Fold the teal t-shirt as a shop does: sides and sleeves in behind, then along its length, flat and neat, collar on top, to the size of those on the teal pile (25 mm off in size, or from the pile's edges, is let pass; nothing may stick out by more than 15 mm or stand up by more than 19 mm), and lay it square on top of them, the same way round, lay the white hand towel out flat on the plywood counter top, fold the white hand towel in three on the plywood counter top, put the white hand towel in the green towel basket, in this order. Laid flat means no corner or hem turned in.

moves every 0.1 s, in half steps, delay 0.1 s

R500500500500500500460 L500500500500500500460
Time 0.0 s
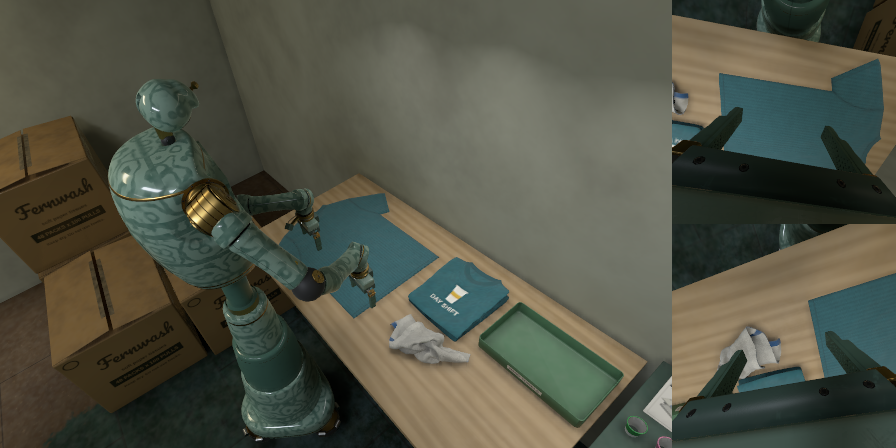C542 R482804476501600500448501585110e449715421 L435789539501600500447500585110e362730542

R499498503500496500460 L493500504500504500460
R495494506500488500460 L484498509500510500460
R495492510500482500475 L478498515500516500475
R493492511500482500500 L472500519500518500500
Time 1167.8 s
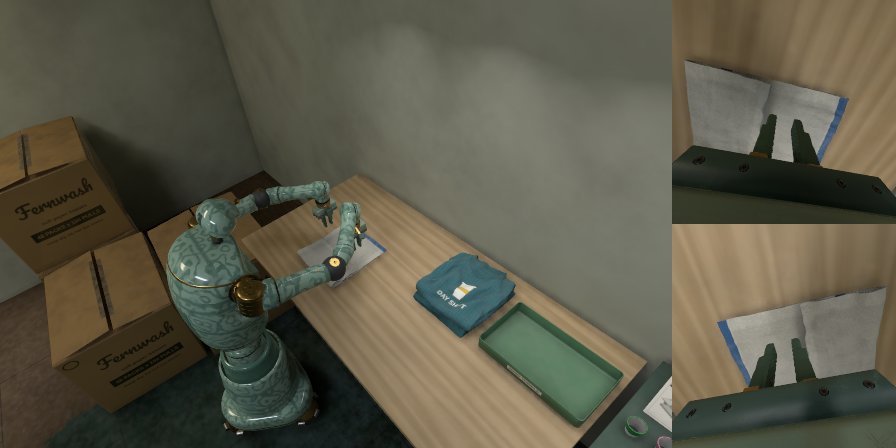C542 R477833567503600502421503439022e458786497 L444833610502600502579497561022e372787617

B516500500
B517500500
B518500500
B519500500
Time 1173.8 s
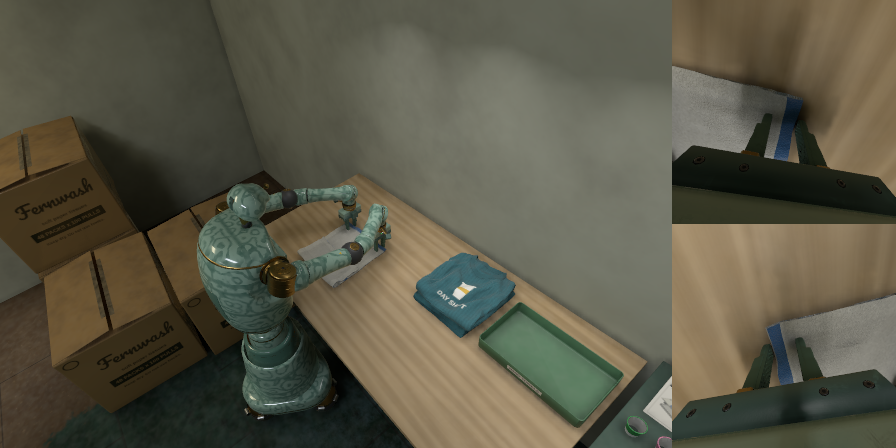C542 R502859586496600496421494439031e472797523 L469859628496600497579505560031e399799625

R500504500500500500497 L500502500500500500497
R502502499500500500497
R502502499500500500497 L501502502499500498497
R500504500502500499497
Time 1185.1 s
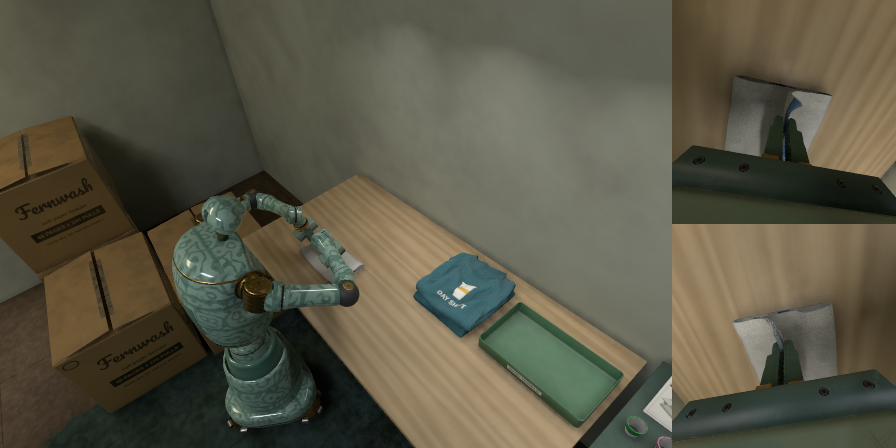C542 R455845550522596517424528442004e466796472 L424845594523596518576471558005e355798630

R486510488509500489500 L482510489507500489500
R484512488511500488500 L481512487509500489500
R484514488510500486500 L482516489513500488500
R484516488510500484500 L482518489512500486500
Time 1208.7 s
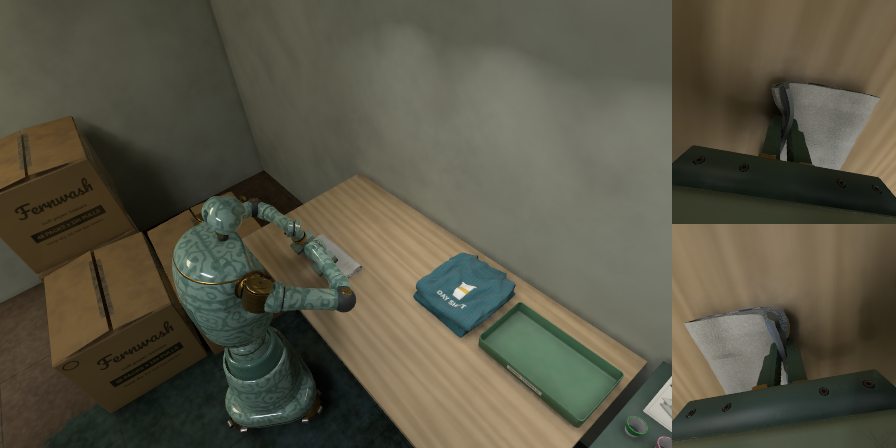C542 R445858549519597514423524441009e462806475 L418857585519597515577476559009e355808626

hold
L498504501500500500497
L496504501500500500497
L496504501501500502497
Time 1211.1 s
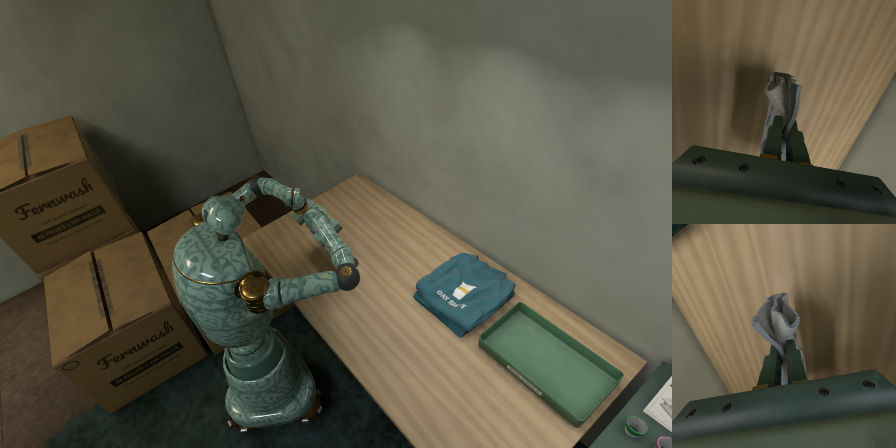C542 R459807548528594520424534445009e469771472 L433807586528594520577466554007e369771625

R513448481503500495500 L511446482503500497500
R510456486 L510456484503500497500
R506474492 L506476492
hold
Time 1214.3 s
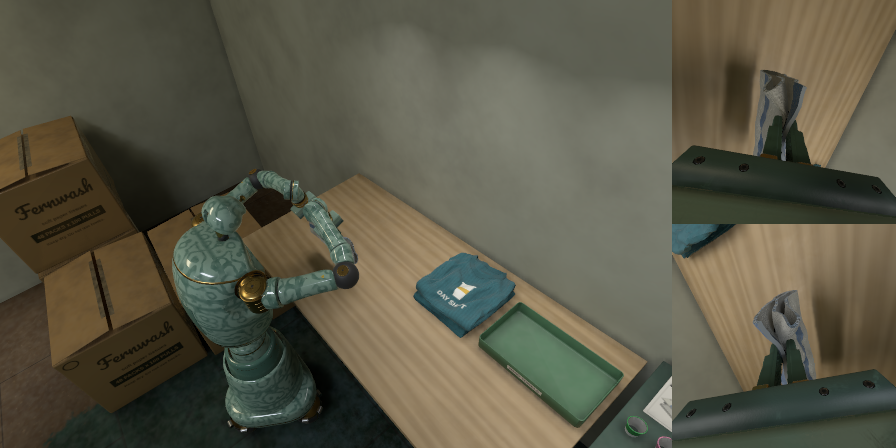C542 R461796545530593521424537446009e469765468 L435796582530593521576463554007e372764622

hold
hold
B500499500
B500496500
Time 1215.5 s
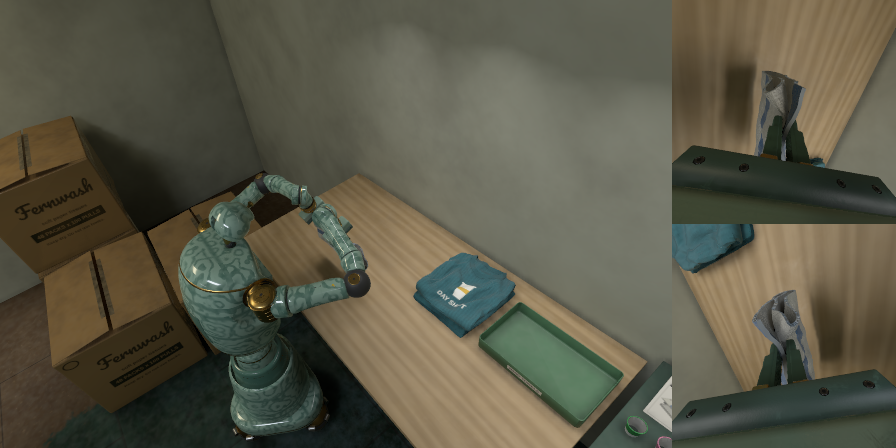C542 R473796532530593521424537446009e482765454 L447796569530593521576463554007e385764607

B505456500
B505452500
B506449501
B507445501
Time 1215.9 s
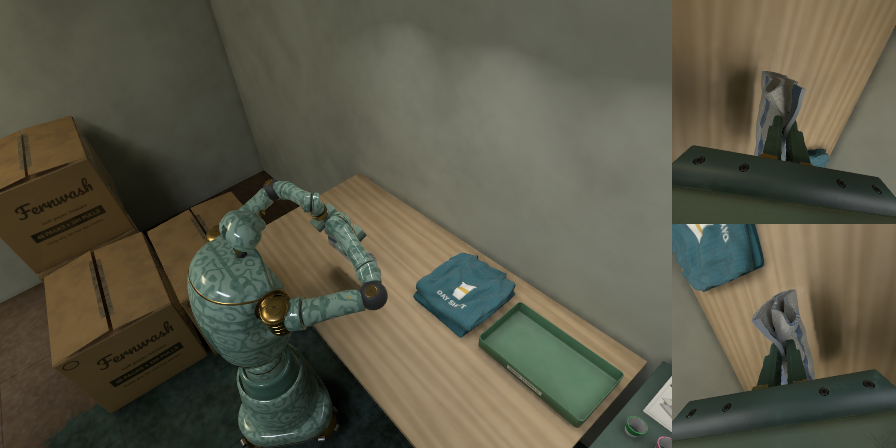C542 R487796517530593521424537446009e497765438 L460796554530593521576463554007e399764592

B506443500
B506441500
B507439501
B508436501
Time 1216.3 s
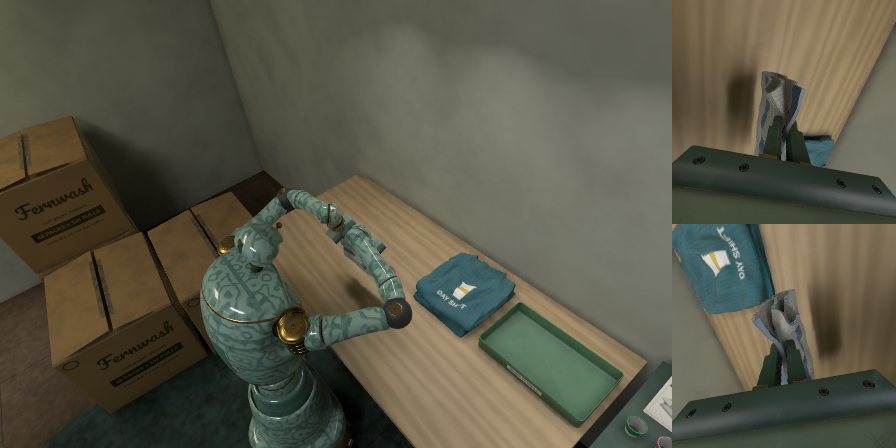C542 R504796498530593521425537446009e514765419 L477796535530593522576463554007e416764572

B508434500
B508433500
B508432501
B507432501
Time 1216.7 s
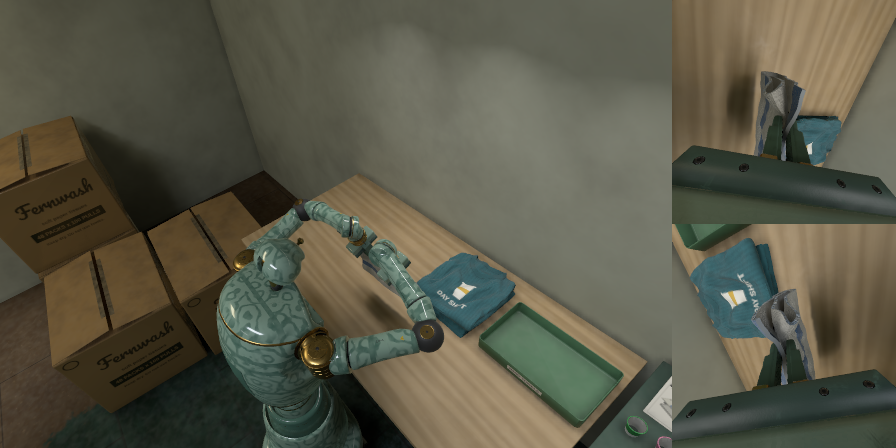C542 R524796476530593521425537446009e534765397 L497796513530593522576463554007e436764550

B507431500
B508431500
B508432501
B508433501
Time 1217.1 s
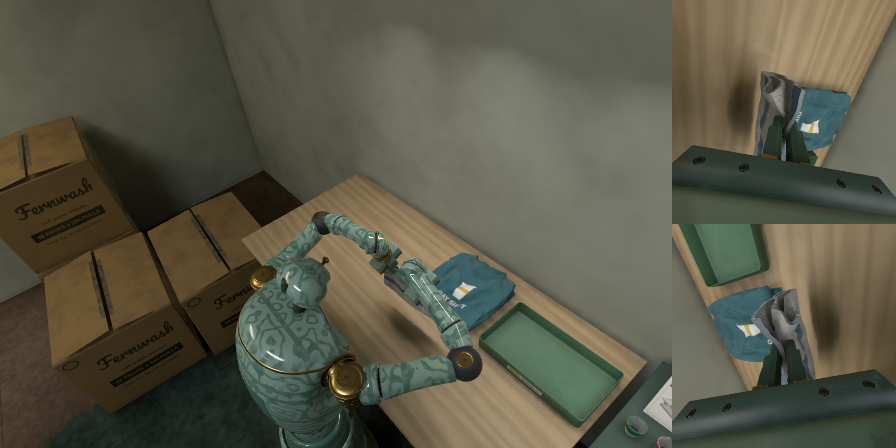C542 R544796453530593522425537445009e555765374 L518796490530593522576463554007e456764527

B508433501
B508435500
B507437500
B507439500
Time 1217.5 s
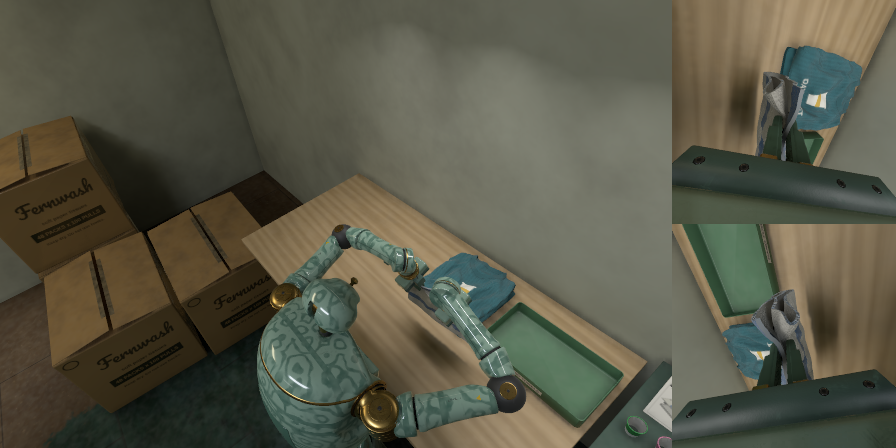C542 R564796432530593522425537445009e575765353 L537796469530593522576463554007e476764506

B507441501
B506444501
B506447500
B506450500
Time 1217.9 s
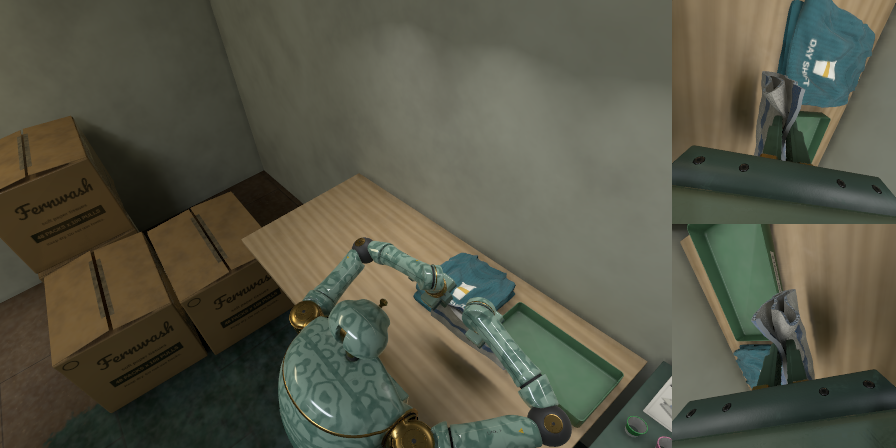C542 R581796413530593522425537445009e592765334 L555796450529593522576463554007e493764487

B505454501
B505458501
B505462500
B504465500
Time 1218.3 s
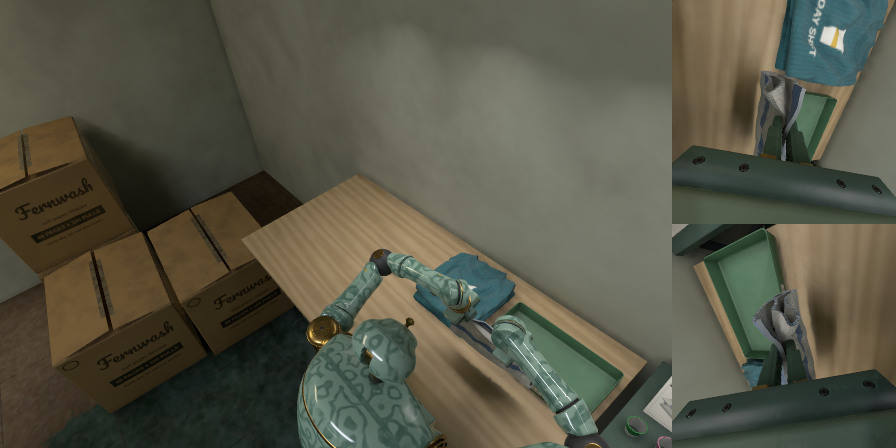C542 R595796398530593522425537445009e605765320 L568796435529593522575463554007e506764473

B503470500
B503474500
B502479500
B502484500
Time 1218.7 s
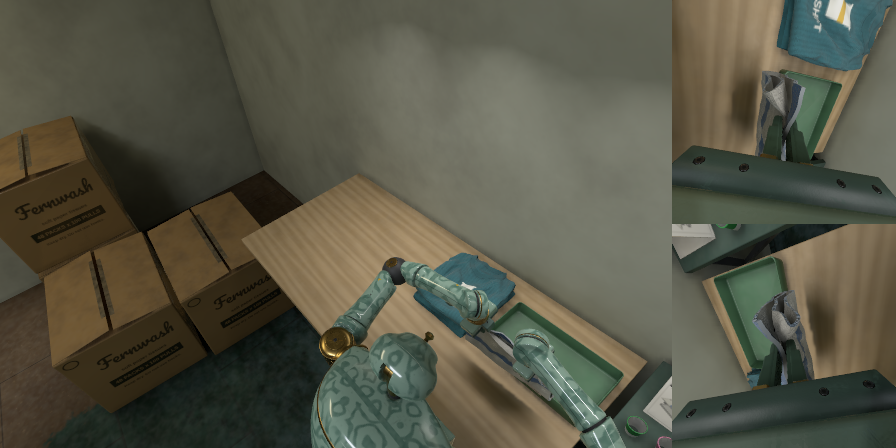C542 R604796389530593522425537445009e613765312 L577796425529593522575463554007e514764464

B501489500
B501493500
hold
hold
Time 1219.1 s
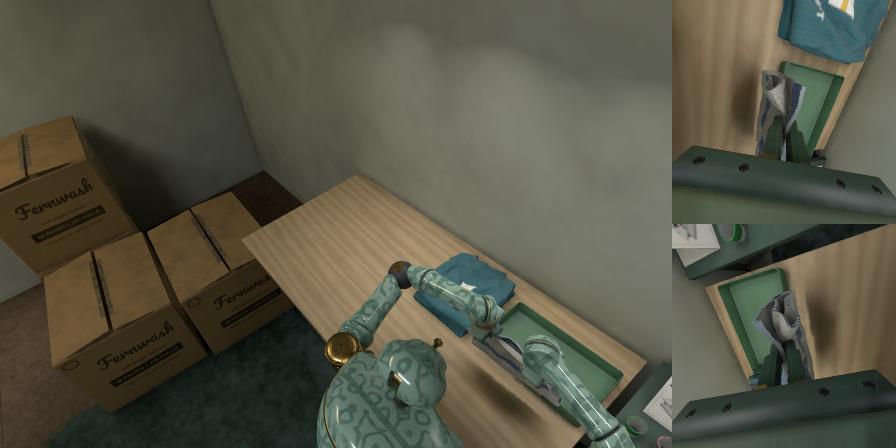C542 R607796385530593522425537445009e615765309 L580796422529593522575463554007e516764461

hold
hold
hold
hold
hold
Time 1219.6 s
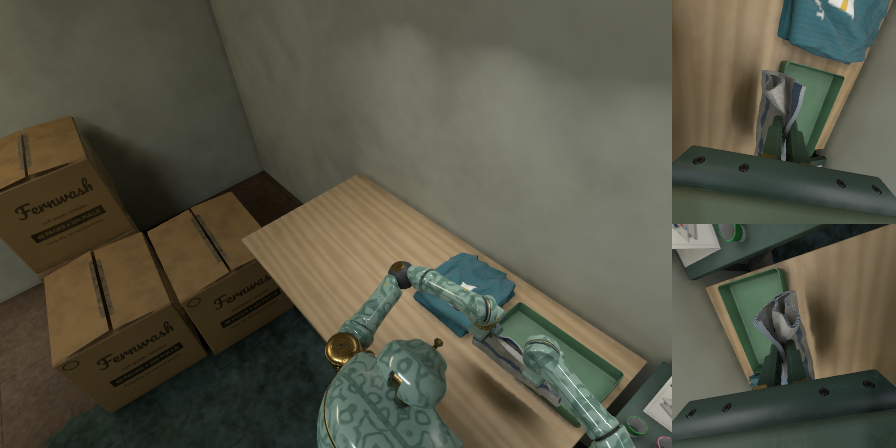C542 R606796386530593522425537445009e615765309 L580796422530593522575463554007e516764462

hold
R513498507 L513498507
R527500513501500497500 L527500513501500497500
R534500517 L534500517
R538500520503500497500 L538500520503500497500
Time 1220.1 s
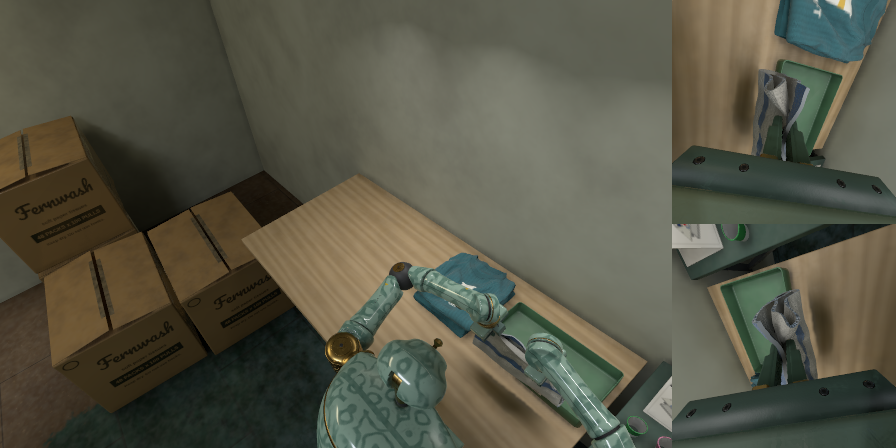C542 R610796387530593522425537445009e615767310 L584796424530593522575463554007e518766460

R540500521 L540500521
R543500522503500495500 L543500522503500495500
R545500524503500495500 L545500524505500494500
R546500526505500494500 L548498525505500494500e518524484
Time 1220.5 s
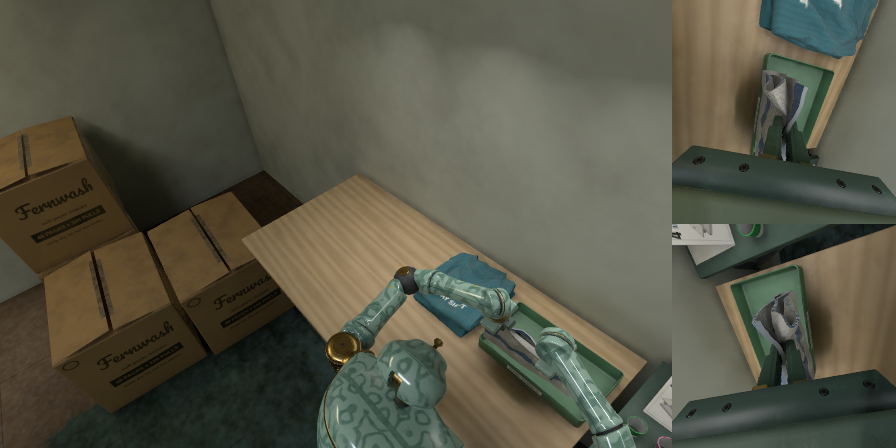C542 R620796392532592523426540446009e615770313 L593797429532592523574460554007e521769457

R548500527505500494500 L548500525505500494500e521526481
R550502526505500494497 L548502527505500494500
R548502527505500494500 L550500526504500492500
R548502527504500492500 L550500526504500492500
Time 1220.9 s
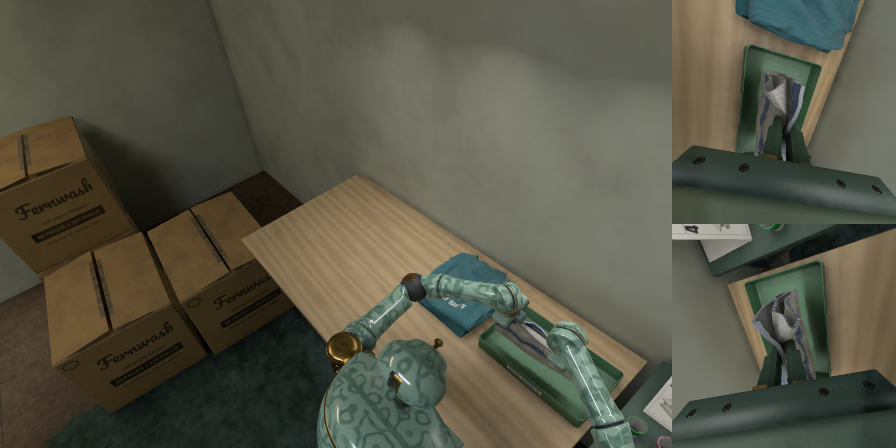C542 R631797398535590526427543447009e615774318 L604797435535590526573457553007e526773453

R549504529504500492500 L551502528504500492500
R552506532505500494500 L551506530504500492500
R550512535506500494500 L552512534506500492500
R550516535506500492500 L550516535506500492500
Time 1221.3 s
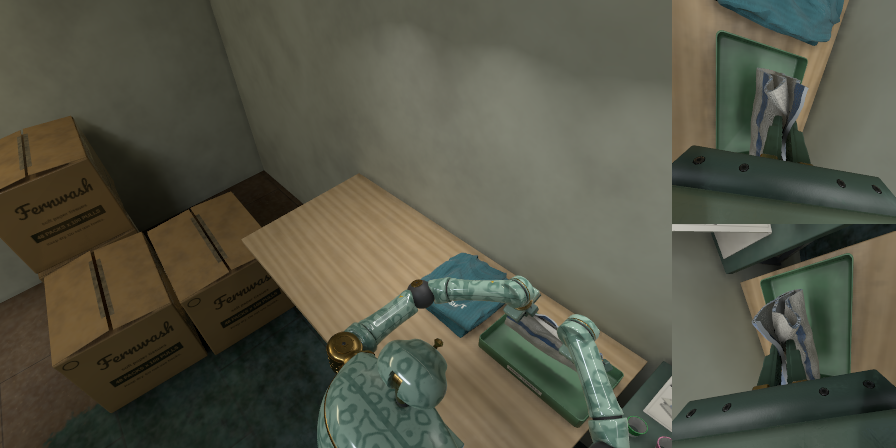C542 R642799405538588528429547448008e613777324 L616798442538588528571453552007e531775447

R547518531506500492500 L547518531506500492500
R540520529506500492500 L542520529506500492500
R533520525506500492500 L532520523
R525520520 L524520518505500494500
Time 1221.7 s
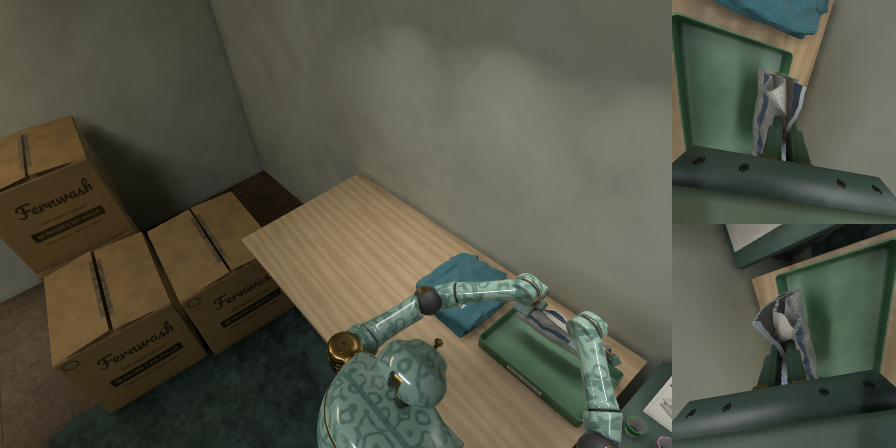C542 R652803412542586531431552449008e611780330 L626803449542586530569448550007e534776442

R514522512503500495500 L518520511505500494500
R511522507 L511522509
R508520504 L508522504
R504522505 L505522503
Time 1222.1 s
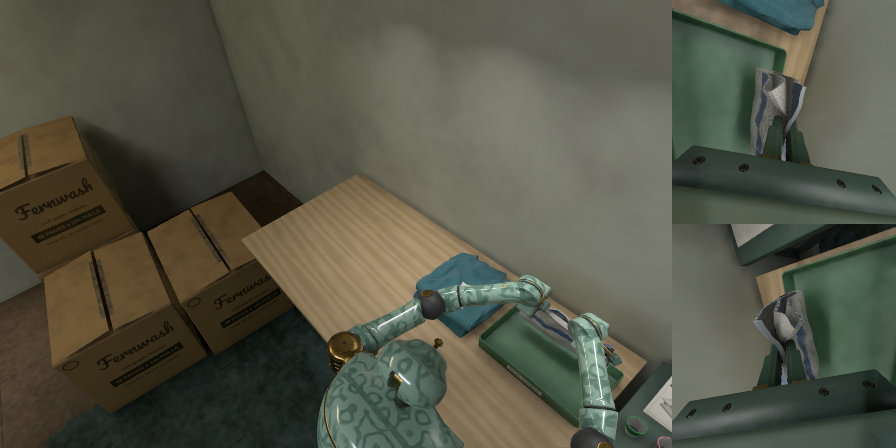C542 R656808415544584532432554450008e610783331 L629808451543584532568446550007e535778440

R503522503 L504522505
R503522503 L505522503
R503522503502500499500 L503522501
R503522501 L501522502501500497500
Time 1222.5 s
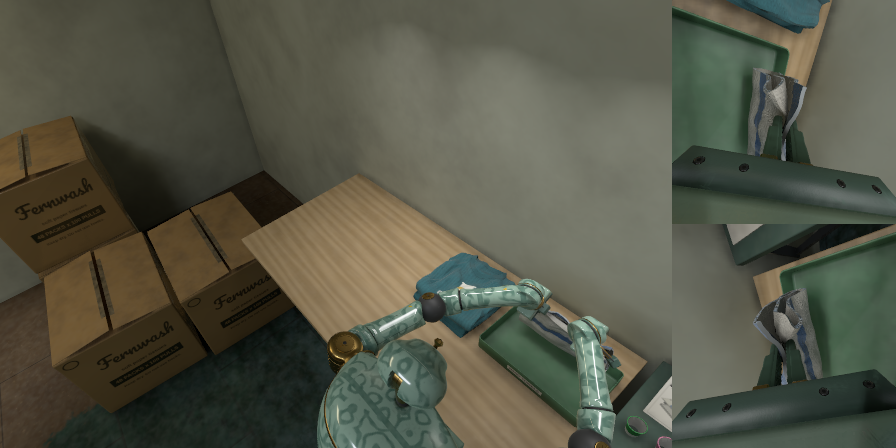C542 R657814416544584532432554450008e610786332 L631814452543584532568446550007e535781439

R500520500 L501520502
R500516500 L501518502
R500516500 L500516500
R500514500 L499514498
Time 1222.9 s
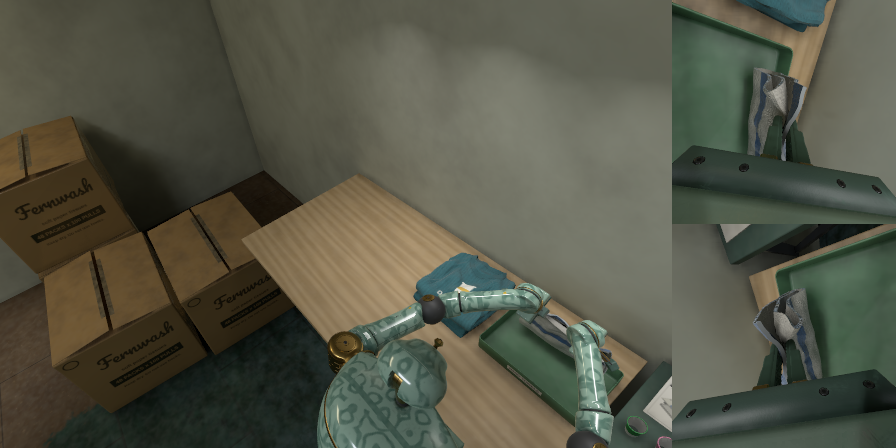C542 R658818416544584532432554450008e609788332 L631819453544584532568445549007e535783439

R499508498
hold
L498498501
hold
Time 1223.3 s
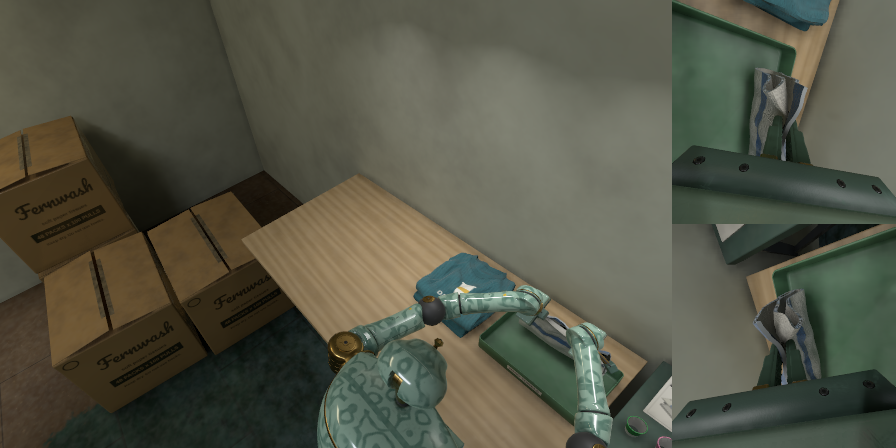C542 R658820416544584532432554450008e609789332 L631820452544584532568445549007e535784439

R498498501
hold
hold
L500496500
